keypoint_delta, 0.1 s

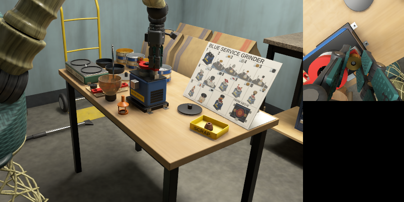R 27 392 1264, -1 100 0, -30 0 -95, 23. Base. Camera 611, 1 41 91, 100 -2 0

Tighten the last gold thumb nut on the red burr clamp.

R501502501505500483495500513 B500500500
